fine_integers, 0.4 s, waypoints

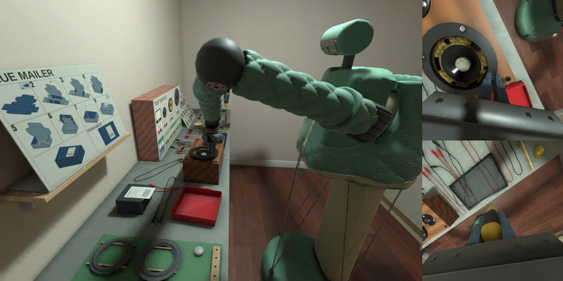R 590 -532 1138, 0 1 -100, -33 -94 -1, 29. L 620 22 962, 0 0 -100, -74 67 0, 7. Base. Camera 495 952 1443, 13 -91 -40, -99 -14 1
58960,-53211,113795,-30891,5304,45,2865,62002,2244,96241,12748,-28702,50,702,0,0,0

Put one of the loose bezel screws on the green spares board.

58986,-53245,113789,-30891,5303,43,1898,61864,3111,98450,12756,-28708,68,38,-2,-3,-5
